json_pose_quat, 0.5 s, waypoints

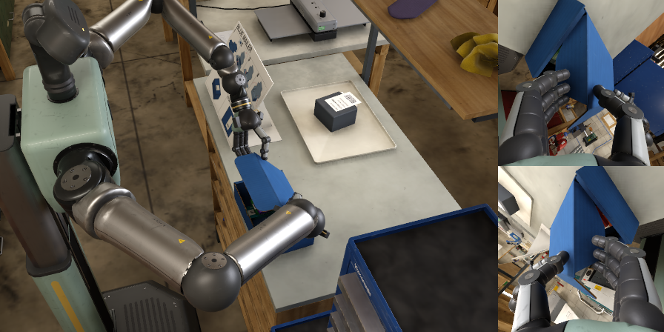R 534 -189 173, 5 69 -73, -61 -56 -57, 37, tips 0 -28 145, 23 25 147, 0 27 146, -23 25 146. L 524 44 176, 8 -68 -72, 64 -52 57, 35, tips 0 28 145, 23 -26 147, 0 -25 146, -23 -26 147. Base. Camera 204 -969 1225, 20 67 -72, 96 -29 -1
{"right": {"position": [0.534, -0.189, 0.173], "rotation": [0.356, -0.878, 0.305, 0.097], "gripper": 0.037, "thumb": [0.000, -0.028, 0.145], "index": [0.023, 0.025, 0.147], "middle": [0.000, 0.027, 0.146], "ring": [-0.023, 0.025, 0.146]}, "left": {"position": [0.524, 0.044, 0.176], "rotation": [0.360, 0.867, 0.331, -0.089], "gripper": 0.035, "thumb": [0.000, 0.028, 0.145], "index": [0.023, -0.026, 0.147], "middle": [0.000, -0.025, 0.146], "ring": [-0.023, -0.026, 0.147]}, "base": [0.000, 0.000, 0.000]}

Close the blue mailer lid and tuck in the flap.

{"right": {"position": [0.508, -0.190, 0.136], "rotation": [0.405, -0.881, 0.242, -0.044], "gripper": 0.022, "thumb": [0.000, -0.026, 0.144], "index": [0.023, 0.026, 0.147], "middle": [0.000, 0.024, 0.146], "ring": [-0.023, 0.027, 0.147]}, "left": {"position": [0.499, 0.043, 0.141], "rotation": [0.407, 0.870, 0.272, 0.051], "index": [0.023, -0.025, 0.147], "middle": [0.000, -0.025, 0.147]}}
